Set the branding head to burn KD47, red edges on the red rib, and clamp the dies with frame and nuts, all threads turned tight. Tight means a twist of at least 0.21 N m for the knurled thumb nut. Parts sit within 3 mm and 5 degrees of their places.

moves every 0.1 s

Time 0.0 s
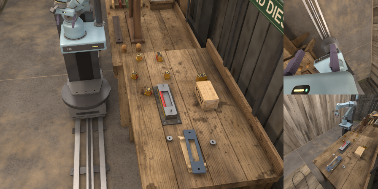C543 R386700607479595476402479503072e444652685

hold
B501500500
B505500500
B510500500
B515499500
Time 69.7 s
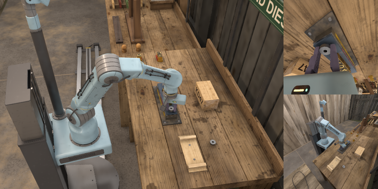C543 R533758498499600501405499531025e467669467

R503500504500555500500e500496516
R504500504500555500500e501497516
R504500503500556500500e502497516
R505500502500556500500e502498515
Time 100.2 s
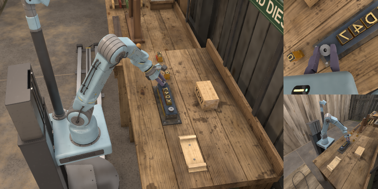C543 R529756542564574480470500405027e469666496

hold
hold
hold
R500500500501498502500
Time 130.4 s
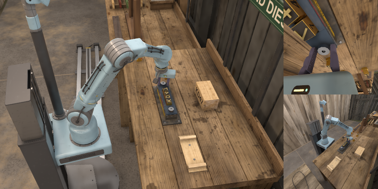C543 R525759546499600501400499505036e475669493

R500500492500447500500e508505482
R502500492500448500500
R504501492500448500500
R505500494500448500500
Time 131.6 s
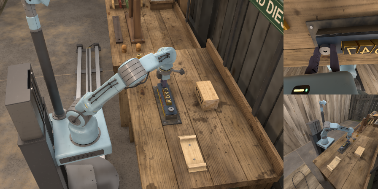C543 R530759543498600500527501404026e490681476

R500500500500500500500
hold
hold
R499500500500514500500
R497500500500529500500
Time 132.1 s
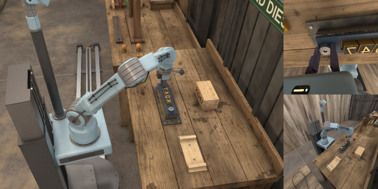C543 R529759543498600500519501402025e489681477

R496500500499541500500
R495500501499548500500
R495500502499551500500e490490510
R496500502499551500500
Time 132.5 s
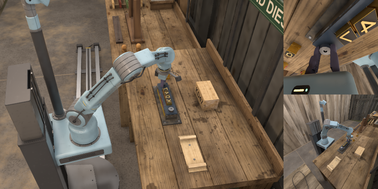C543 R527759543498600501453500412025e485677481

R496500503499552500500
R497500504499552500500
R498500505500552500500
R499500505500552500500
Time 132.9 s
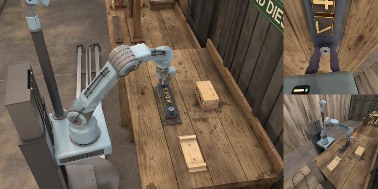C543 R526759545499600501405499470025e480672487

R500500505500552500500
R501500505499552500500e495497514
R503500505499552501500
R504500505500553501500
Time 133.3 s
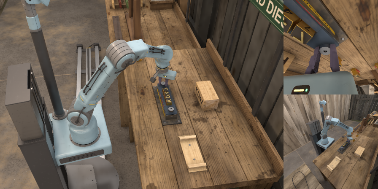C543 R526759548499600501411499546025e477671493

R505500504500551500500
R505500503500551500500
R506500502500552500500
R506500501500551500500
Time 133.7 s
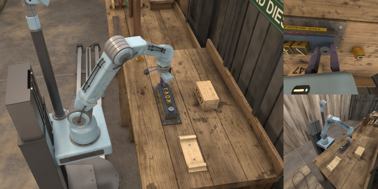C543 R528759549499600501468499595025e475669499

R506500500500546500500
R505500499500537500500
R503500498500521500500
R501500499500508501500
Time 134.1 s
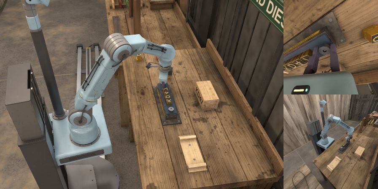C543 R530759549500600501519499598027e474669503

R500500499
hold
R500500499499500500510
R500500499499500500509
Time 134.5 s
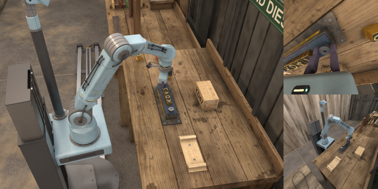C543 R530759549499600501521499598030e474669503

hold
hold
hold
R500499500
R500496501
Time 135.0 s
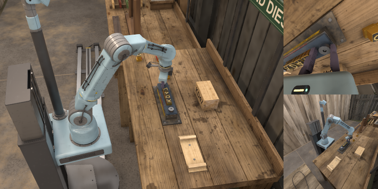C543 R530759549499600500521500598036e474669503

R501488499500500500500
R502481495e494495493
R503479481500502500500e490493487
R505481466500504500500
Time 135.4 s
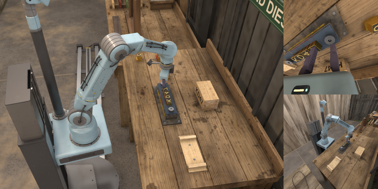C543 R531751544499600500523500597036e471667501

R506491455500505500500
R508497446500505500500
R509501441500506500500
R508502444500506500500
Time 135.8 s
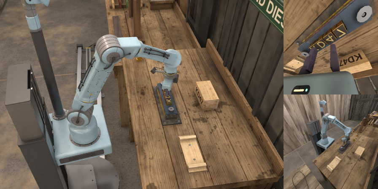C543 R535750521500600501531499595036e467665493

R508504445500506500500
R507506451500505500500
R505510463
R503513477499502500500
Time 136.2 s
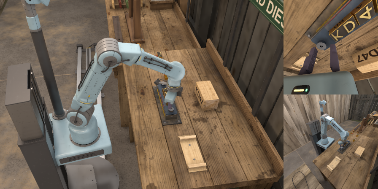C543 R538753503500600501537499593036e466665486

R502515490
R501515497500501500500
R500511500
R500507500
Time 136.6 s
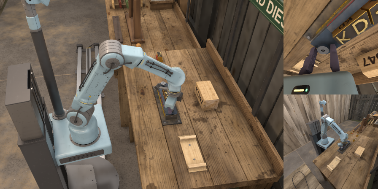C543 R538758501500600501538499593036e469666485

hold
hold
hold
R499500497499500499496
R498500495499500499464
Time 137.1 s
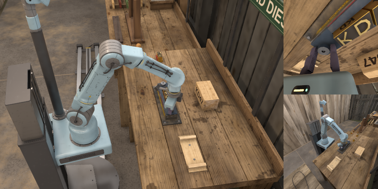C543 R538759500500600500538500593030e469666485

hold
hold
R500500500
hold
hold
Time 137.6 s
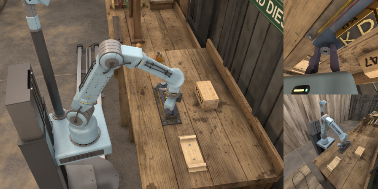C543 R537759500501600500538500592025e468666485

R501500499500509500500
R502500499500519500500e502501500
R503500498500528500500
R503500498500531500500
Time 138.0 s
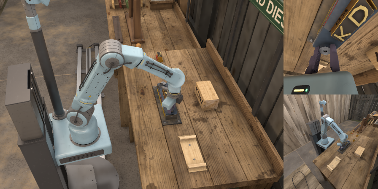C543 R538759499500600500563500578025e469666486

R502500498500529500500
R502500498500524500500
R501500499501515500500
hold
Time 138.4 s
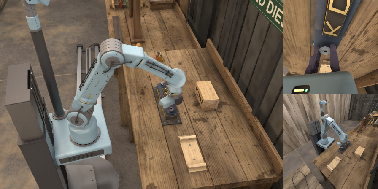C543 R539759498500600500582500558026e469666487

R500500500500502500500
hold
R500500500500503500500
R500500499500510500500
R501500498500519500500
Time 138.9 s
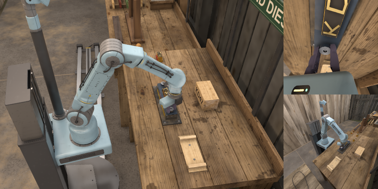C543 R539759498500600500585500553026e469666488

R501500497500527500500
R501500496500531500500
R500500496500529500500
R500500497500524500500
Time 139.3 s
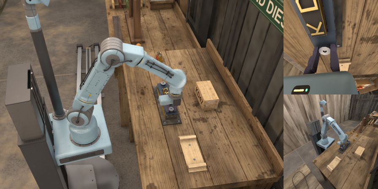C543 R540759497500600500599500515027e469666490

R499500498500514500500
hold
hold
R500500499500509500500
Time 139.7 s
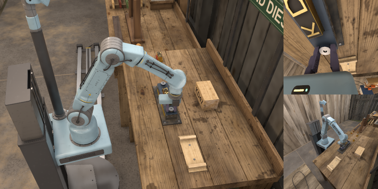C543 R539759497500600500600500503026e469666490

R500500497500519500500
R499500497500527500500
R499500497500530500500
R499500498500529500500
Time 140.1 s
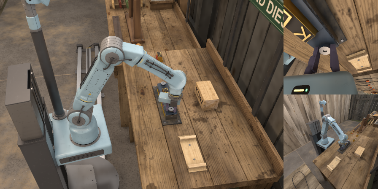C543 R539759496499600500595500469027e469666492

R499500498501524500500
R499500499501514500500
R499500499
hold
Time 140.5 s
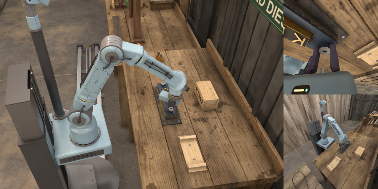C543 R539759495499600501586501448027e469666493

hold
R499500499500510500500e500500498
R498500498500519500500
R497500498500526500500
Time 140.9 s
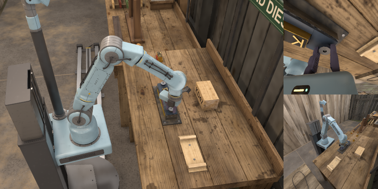C543 R539759494499600501577501437027e469666493

R497500498500530500500
R498500498500528500500
R498500499500522500500
R499500499500514500500
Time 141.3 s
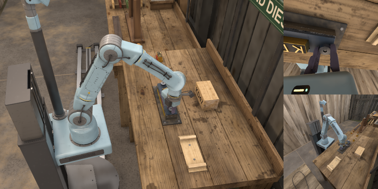C543 R538759494499600501548501412027e468665495

R499500500500506500500
R500500500
hold
R500500500500501500510
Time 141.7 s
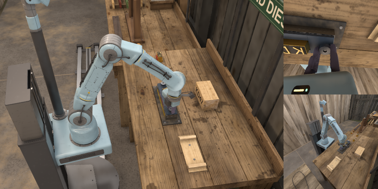C543 R537759494499600501544501410026e468665495

hold
hold
hold
R500500500
R501499499
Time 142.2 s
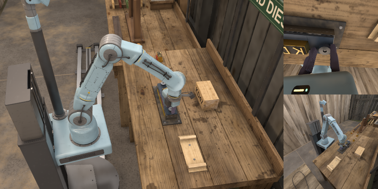C543 R537759494499600501543501410037e468665495

R501496498
R500489497
R499481498
R495471499
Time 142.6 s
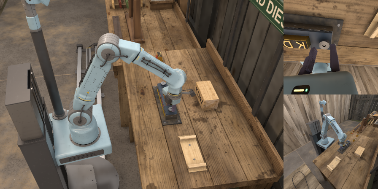C543 R537753493499600501543501410037e466664495

R489464499
R478461499
R469462500500500501536
R463465501
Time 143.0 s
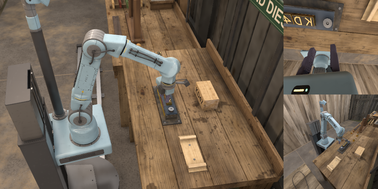C543 R527736492499600501543501410045e452659494

R463470501
R470478501
R481486500
R492494500
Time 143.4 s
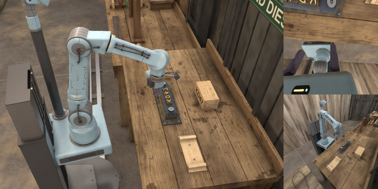C543 R516728493499600501544501410072e438656493

hold
hold
R500501500
hold
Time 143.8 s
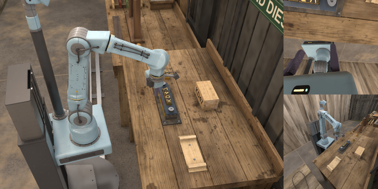C543 R516728493499600501543501410072e437656493

hold
hold
hold
hold
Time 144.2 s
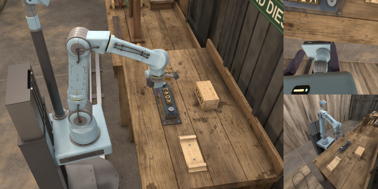C543 R516728493499600501543501410072e437656493

hold
hold
hold
hold
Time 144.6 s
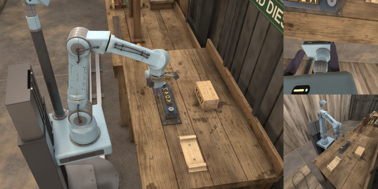C543 R516728493499600501543501410072e437656493

done
